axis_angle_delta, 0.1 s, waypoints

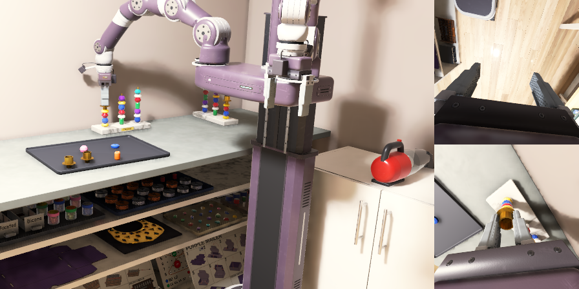R 184 -682 128, -1 1 -100, -47 -88 -1, 26. L 325 364 309, 0 0 -100, 0 100 0, 94. Base. Camera 1281 1111 534, -67 -69 -26, -72 69 5

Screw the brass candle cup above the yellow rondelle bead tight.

right position: -0.1 0.0 0.0; rotation: -0.23 0.29 0.93 0.5; gripper: 3.2
left position: 0.0 0.0 0.0; rotation: -0.72 -0.69 -0.01 0.1
base: 0.0 0.0 0.0
